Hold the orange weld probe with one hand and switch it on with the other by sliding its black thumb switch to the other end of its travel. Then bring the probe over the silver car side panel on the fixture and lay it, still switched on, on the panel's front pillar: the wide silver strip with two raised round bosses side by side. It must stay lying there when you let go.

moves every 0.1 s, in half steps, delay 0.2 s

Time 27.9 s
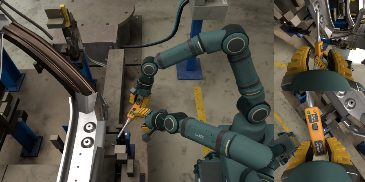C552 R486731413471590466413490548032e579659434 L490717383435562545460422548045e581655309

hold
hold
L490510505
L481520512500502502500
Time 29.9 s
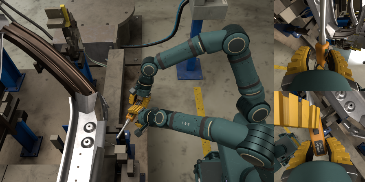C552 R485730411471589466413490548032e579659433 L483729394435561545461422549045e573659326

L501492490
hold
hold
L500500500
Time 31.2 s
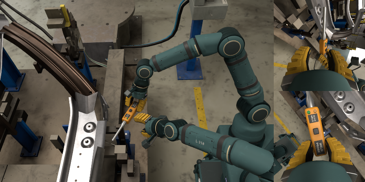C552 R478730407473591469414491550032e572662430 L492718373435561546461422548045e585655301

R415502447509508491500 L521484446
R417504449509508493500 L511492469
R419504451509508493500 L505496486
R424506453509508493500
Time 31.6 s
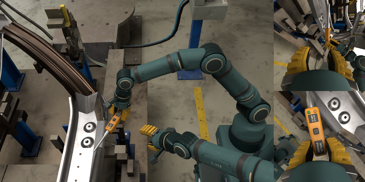C552 R460731396478595478416494554032e553673417 L497714360435561546461422548045e594655292

R432514458508506495500 L500500500
R443524463506504497500
R458534474
R470544481500502500500
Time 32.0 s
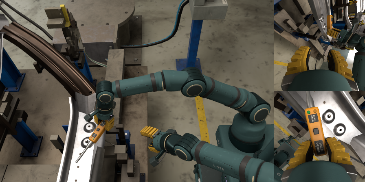C552 R446734387482597484418495557032e540687407 L497714359435561546460422548045e594655292

R479548486
R485542487
R489530493
R494518497
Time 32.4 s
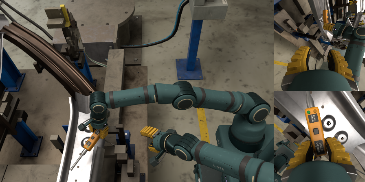C552 R440745383483597485419495558032e532704401 L497714359435561546460422548045e594655292

R498508498
hold
R500498500
hold
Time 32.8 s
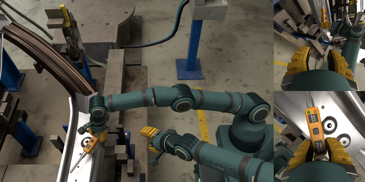C552 R439748382483597485419495558032e531706401 L497714359435561546460422548045e594655292

hold
R500502496
R499504494500498500500
R499504492
R497506492
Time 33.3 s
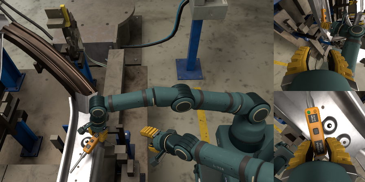C552 R439748382483597485419494558032e531706401 L497714359435561546460422548045e594655292

R499506492
R499506492
R499506494
R500510496
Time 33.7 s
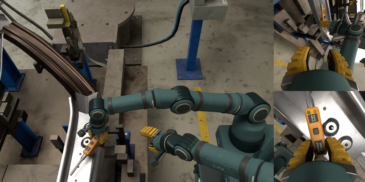C552 R438750380483597485419495558032e530708399 L497714359435561546460422548045e594655292

R500510500
R500510500
R500508500
R500510500
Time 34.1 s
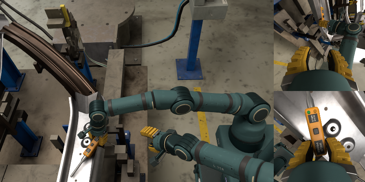C552 R438752379483597485419494558032e530708399 L497714359435561546460422548045e594655292

R500510500
R500510502
R500498500
hold
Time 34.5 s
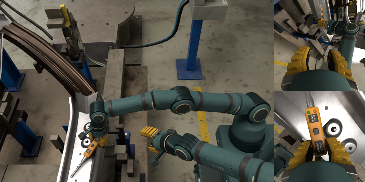C552 R438754379483597485419494558032e530707399 L497714359435561546460422548045e594655292

hold
hold
hold
hold
R500500500502500500515
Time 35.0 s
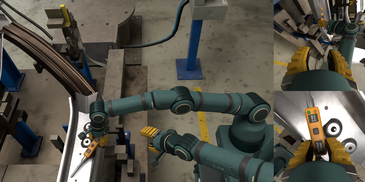C552 R438754379483597485419494558032e530708399 L497714359435561546460422548045e594655292

R500500502502500500513
hold
hold
hold
hold
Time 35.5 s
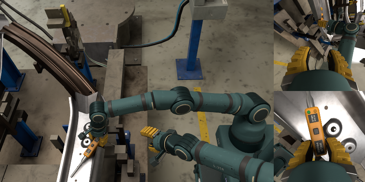C552 R438754380483597486418494558039e530708399 L497714359435561546460422548045e594655292

hold
hold
R502492500
R504480502
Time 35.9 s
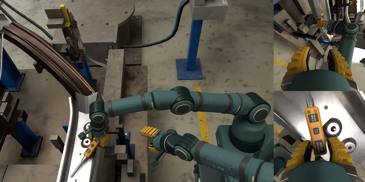C552 R438754380483598486419494558042e530708399 L497714359435561546460422548045e594655292

R506460503498500500500
R510444505
R519426508
R527418510
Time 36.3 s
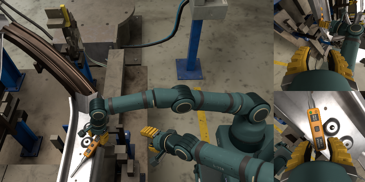C552 R439747380483597485419494558042e531706400 L497714359435561546460422548045e594655292

R531410511
R531420511
R523438510
R515460507
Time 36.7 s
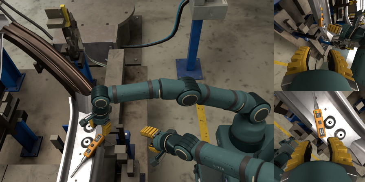C552 R446727383483597485419494558042e537693402 L497714359435561546460422548045e594655292

R506484503
hold
R500500500
hold
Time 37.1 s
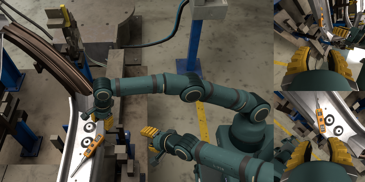C552 R448722384483597485419495558042e538690402 L497714359435561546460422548045e594655292

hold
hold
hold
hold
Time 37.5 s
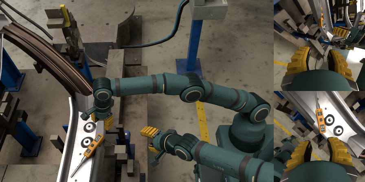C552 R448722383483597485419495558042e538691402 L497714359435561546460422548045e594655292

hold
hold
hold
hold
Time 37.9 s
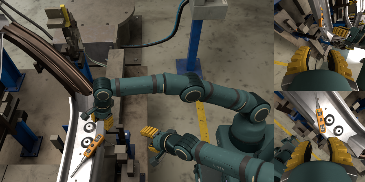C552 R448722383483597485419495558042e538691402 L497714359435561546460422548045e594655292

done
